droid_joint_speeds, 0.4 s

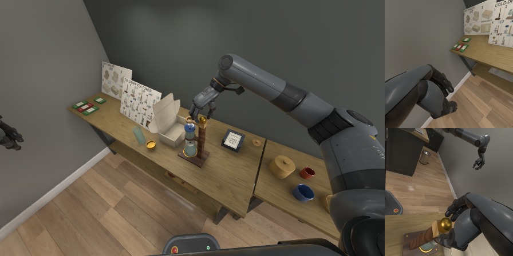R joints 67 52 -49 92 114 -82 -54, 560 -79 1112, -2 1 -100, -28 96 1, 40, tips 17 19 123, 26 75 124, 6 75 124, -13 40 67. L joints -32 76 38 115 57 -75 49, 443 594 1134, 1 0 -100, -77 -64 -1, 20, tips 17 -29 124, 25 -65 124, 6 -65 125, -13 -41 67. Torso joints 736. Base. Head -4 46. Camera 131 -5 1493, 69 -4 -72, -6 -100 0

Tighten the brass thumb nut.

[0.05, -0.12, 0.01, -0.18, 0.06, -0.22, -0.31, 0.58, 0.000, 0.000, 0.000, 0.000, 0.000, 0.000, 0.000, 0.000, 0.000, 0.000, 0.000, 0.000, 0.00, 0.01, -0.01, 0.00, 0.00, 0.00, 0.00, 0.79, 0.000, 0.000, 0.000, 0.000, 0.000, 0.000, 0.000, 0.000, 0.000, 0.000, 0.000, 0.000, 0.000, 0.000, 0.000, 0.000, 0.00, 0.00]
